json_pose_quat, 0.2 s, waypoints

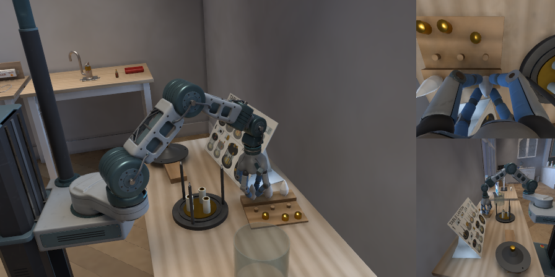R 595 64 61, 0 0 -100, -70 72 0, 26, tips 0 -22 158, 23 0 158, 0 23 157, -22 0 158. Base. Camera 307 -974 785, 12 90 -43, 99 -15 -5
{"arm": {"position": [0.595, 0.064, 0.061], "rotation": [0.000, 0.375, -0.927, 0.000], "gripper": 0.026, "thumb": [0.000, -0.022, 0.158], "index": [0.023, 0.000, 0.158], "middle": [0.000, 0.023, 0.157], "ring": [-0.022, 0.000, 0.158]}, "base": [0.000, 0.000, 0.000]}

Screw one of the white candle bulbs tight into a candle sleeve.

{"arm": {"position": [0.595, 0.064, 0.065], "rotation": [0.001, 0.374, -0.927, 0.000], "gripper": 0.010, "thumb": [0.000, -0.014, 0.154], "index": [0.011, 0.000, 0.152], "middle": [0.000, 0.013, 0.153], "ring": [-0.010, 0.000, 0.152]}}
